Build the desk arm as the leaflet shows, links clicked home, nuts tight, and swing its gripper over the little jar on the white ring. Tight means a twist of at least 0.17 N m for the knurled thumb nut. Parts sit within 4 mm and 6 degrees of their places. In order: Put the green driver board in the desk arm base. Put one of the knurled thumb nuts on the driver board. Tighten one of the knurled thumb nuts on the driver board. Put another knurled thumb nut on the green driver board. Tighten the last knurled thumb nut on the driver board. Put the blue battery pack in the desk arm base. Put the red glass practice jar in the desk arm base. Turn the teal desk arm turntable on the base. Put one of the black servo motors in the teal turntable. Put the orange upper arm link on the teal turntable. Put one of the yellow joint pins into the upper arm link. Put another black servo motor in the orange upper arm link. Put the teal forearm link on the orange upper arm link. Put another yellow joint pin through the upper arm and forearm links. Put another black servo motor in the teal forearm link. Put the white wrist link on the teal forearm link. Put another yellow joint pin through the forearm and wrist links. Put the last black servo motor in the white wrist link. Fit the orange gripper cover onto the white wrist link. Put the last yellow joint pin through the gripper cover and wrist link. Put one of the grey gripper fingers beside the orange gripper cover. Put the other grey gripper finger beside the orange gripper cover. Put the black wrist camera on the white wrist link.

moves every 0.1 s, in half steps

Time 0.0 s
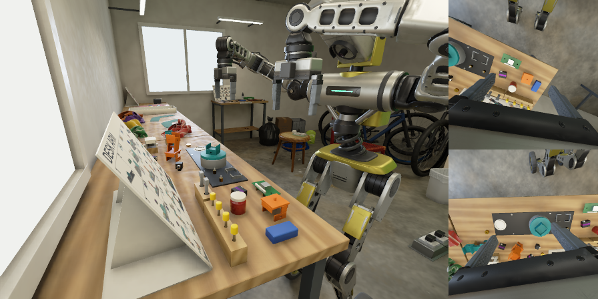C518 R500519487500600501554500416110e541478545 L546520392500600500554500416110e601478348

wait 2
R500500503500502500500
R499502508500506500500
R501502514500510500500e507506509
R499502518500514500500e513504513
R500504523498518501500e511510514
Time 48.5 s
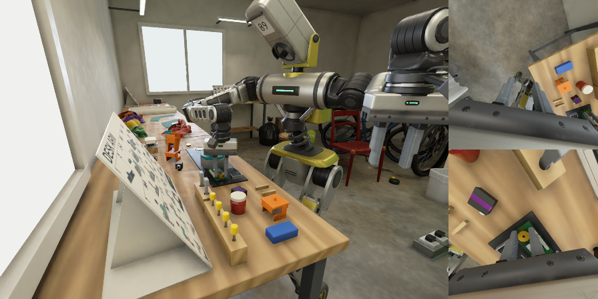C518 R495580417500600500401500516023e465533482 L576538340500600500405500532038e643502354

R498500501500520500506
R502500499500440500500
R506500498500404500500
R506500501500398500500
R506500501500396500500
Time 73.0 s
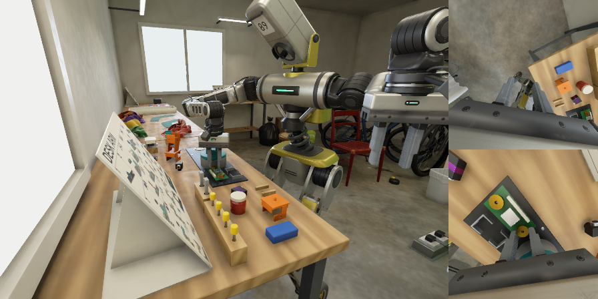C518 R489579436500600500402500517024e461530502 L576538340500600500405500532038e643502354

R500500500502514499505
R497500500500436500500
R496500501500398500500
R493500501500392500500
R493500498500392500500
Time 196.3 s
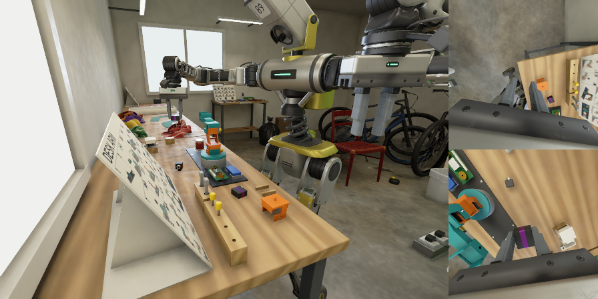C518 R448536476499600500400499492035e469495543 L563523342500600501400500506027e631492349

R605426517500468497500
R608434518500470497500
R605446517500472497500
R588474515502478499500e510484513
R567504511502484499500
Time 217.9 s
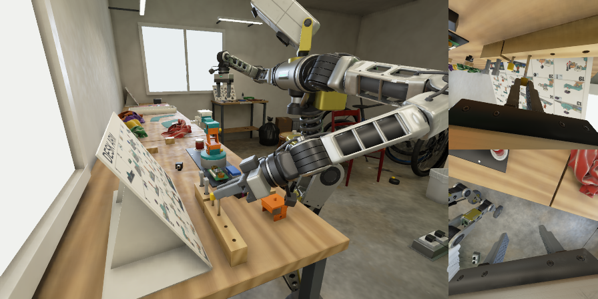C518 R499523565500600500423500564064e557493600 L494560358418549528468500405014e607507348

L528440549502516509500e542502521
L546450578502526509500
L554462602501538504500
L557470615497546500500e524494514
L554478622488556497500e503488500
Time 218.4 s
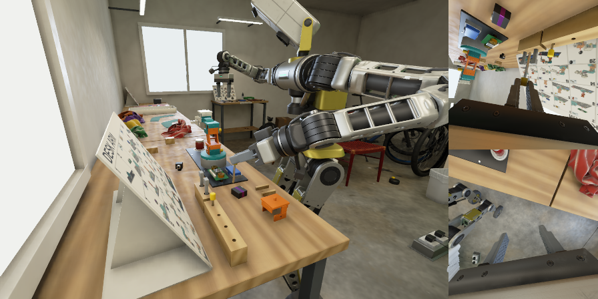C518 R499523565500600500423500564064e557492600 L506548380426546549443498418014e617506354

L551482625481566495500e477484483
L548486624474574495500e444478467
L546490618468580495500e419470454
L539494606463582498500e385472453
L531494595461582502500e363474457
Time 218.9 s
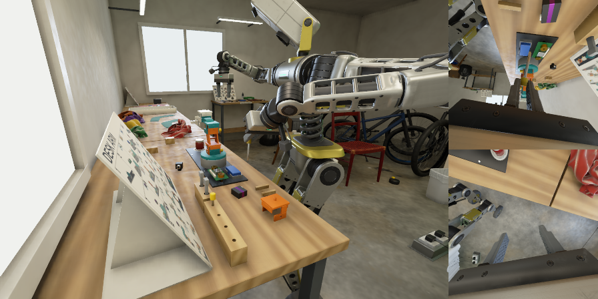C518 R499523565500600500423500564064e557492600 L519544412472565570404486475014e600500345

L525494587459580506500
L520496581457578510500
L514496577458574515500
L510496575461572518500
L505496575463570524500e326460566
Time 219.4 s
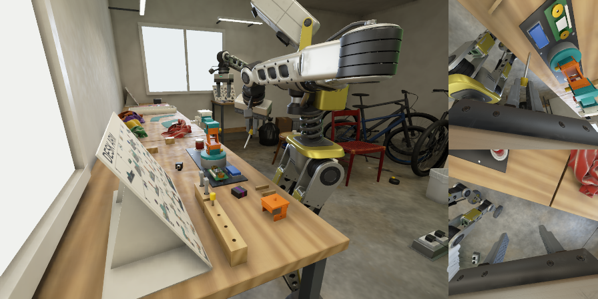C518 R499523565500600500423500564064e557492600 L524543434508589545416481552014e553488346

L499496577465566527500e334472596
L492494585466558529500
L486492592469552532500
L480492599471546535500
R500500500 L471492606473536536500
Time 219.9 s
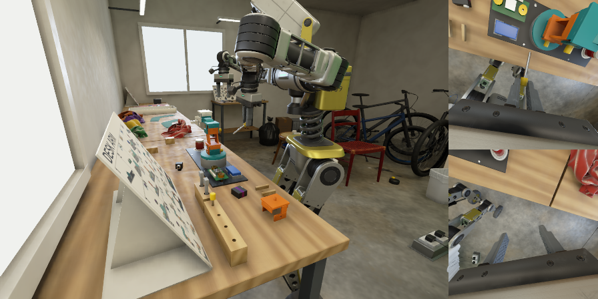C518 R499523565500600500423500564064e557492600 L521541458496599512461488591014e514477380

L463492612474524538500
L456492616477510538500e477454680
L451494609478498537500e500464667
L446498593481490535500e516480645
L447504572485486529500
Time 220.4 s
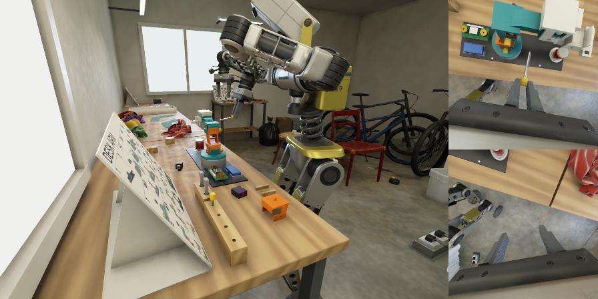C518 R499523565500600500423500564064e557493600 L509540487463592490470498595014e509467427

L455510540489488521500
L467514513493492513500
L483510501
hold
hold
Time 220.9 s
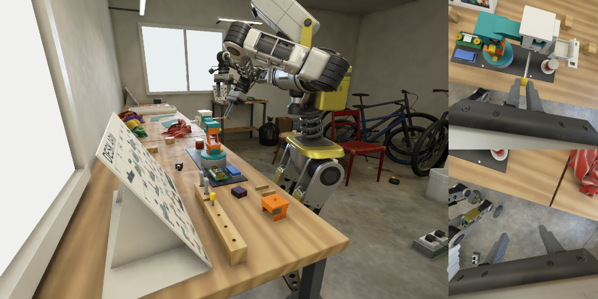C518 R499523565500600500423500564064e557493600 L502542492454587482464501593014e511468437

hold
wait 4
L497500500498498501500
L494500499
L492500499
L489500496
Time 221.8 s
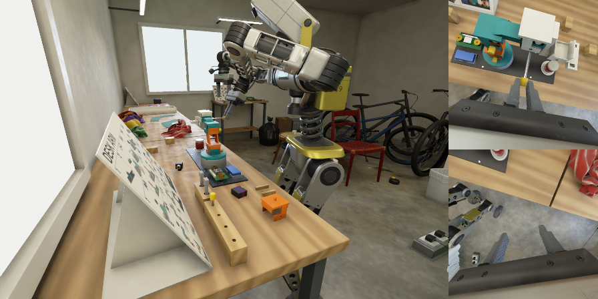C518 R499523565500600500423500564064e557493600 L500542492454587481463501593014e511468437

L489500496
L489500496
L489500496
L488500494
L488500494
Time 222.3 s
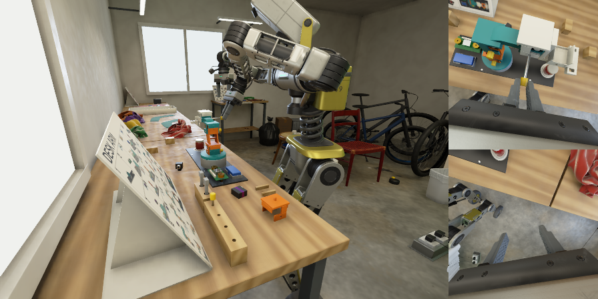C518 R499523565500600500423500564064e557493600 L497542491454587481463501593014e511468436

L489500496
L492500496
L491500495
L489500496
L489500496
